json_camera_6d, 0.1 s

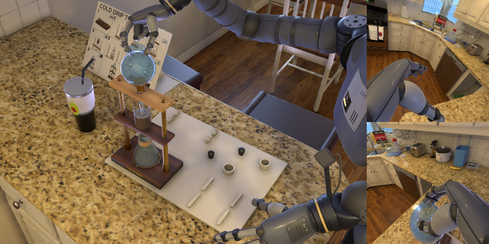R -127 -199 1125, -20 98 6, -96 -21 19, 37, tips 15 19 124, 24 70 126, 6 71 125, -10 42 56, -22 42 51. L 106 187 780, -63 8 78, 66 -48 58, 96, tips 15 12 123, 21 -106 124, 4 -106 125, -13 -107 122, -28 -104 102. Base. Camera 1110, 0 -73 -69
{"right": {"position": [-0.127, -0.199, 1.125], "rotation": [-0.197, 0.017, -0.980, -0.959, -0.212, 0.189], "gripper": 0.037, "thumb": [0.015, 0.019, 0.124], "index": [0.024, 0.070, 0.126], "middle": [0.006, 0.071, 0.125], "ring": [-0.010, 0.042, 0.056], "little": [-0.022, 0.042, 0.051]}, "left": {"position": [0.106, 0.187, 0.780], "rotation": [-0.415, -0.875, -0.248, 0.660, -0.477, 0.580], "gripper": 0.096, "thumb": [0.015, 0.012, 0.123], "index": [0.021, -0.106, 0.124], "middle": [0.004, -0.106, 0.125], "ring": [-0.013, -0.107, 0.122], "little": [-0.028, -0.104, 0.102]}, "base": [0.000, 0.000, 0.000]}

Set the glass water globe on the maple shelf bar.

{"right": {"position": [-0.127, -0.195, 1.129], "rotation": [-0.198, 0.016, -0.980, -0.959, -0.212, 0.190], "gripper": 0.022, "thumb": [0.019, 0.053, 0.113], "index": [0.022, 0.052, 0.121], "middle": [0.005, 0.055, 0.119], "ring": [-0.010, 0.042, 0.057], "little": [-0.021, 0.041, 0.052]}, "left": {"position": [0.106, 0.187, 0.779], "rotation": [-0.415, -0.875, -0.248, 0.660, -0.477, 0.580], "gripper": 0.096, "thumb": [0.015, 0.012, 0.123], "index": [0.021, -0.106, 0.124], "middle": [0.004, -0.106, 0.125], "ring": [-0.013, -0.107, 0.122], "little": [-0.028, -0.104, 0.102]}, "base": [0.000, 0.000, 0.000]}
